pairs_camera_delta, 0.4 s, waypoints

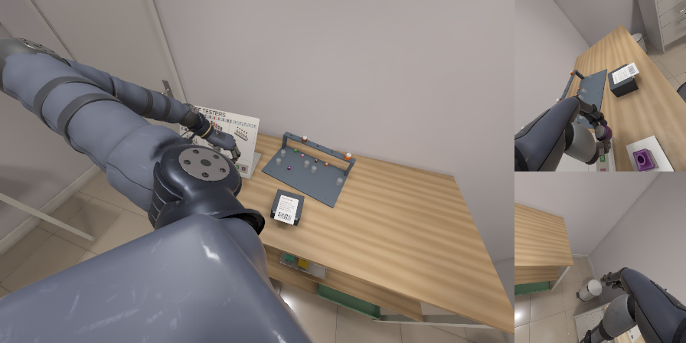R 469 379 -51, 0 63 77, 89 -36 29, 96, tips 15 -12 123, 21 106 124, 4 106 125, -13 107 122, -28 104 102. L -117 -42 699, 1 63 78, -100 -2 4, 20, tips 15 -29 124, 24 -64 125, 6 -64 125, -10 -43 56, -22 -42 51. Base. Head 63 51. Camera 725, 0 -63 -77

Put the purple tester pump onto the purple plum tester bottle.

R: position x=+0 y=+0 z=+0 rotation rx=+0.1 ry=+0.0 rz=+0.0 | L: position x=-44 y=+20 z=+1 rotation rx=+0.4 ry=-16.8 rz=-20.9 grip=-14 thumb thumb_x=+3 thumb_y=-21 thumb_z=-7 index index_x=-2 index_y=+12 index_z=-4 middle middle_x=+0 middle_y=+9 middle_z=-3 ring ring_x=+0 ring_y=+0 ring_z=+0 little little_x=+1 little_y=+1 little_z=+1 | base forward=+1 left=+0 turn_left=+0.0 | head pan=-0.1 tilt=+0.0
